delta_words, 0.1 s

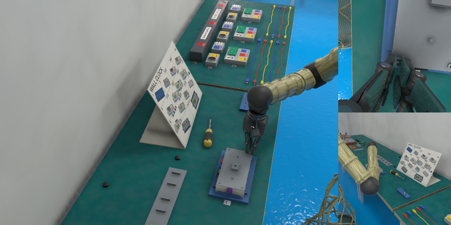R 319 1041 1231, 0 100 2, -90 -1 44, 7. Base. Camera 1105, 0 58 81, 100 0 0

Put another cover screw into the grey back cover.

R right 2 down 2 away 1 ccw 1 open 10 B500500500
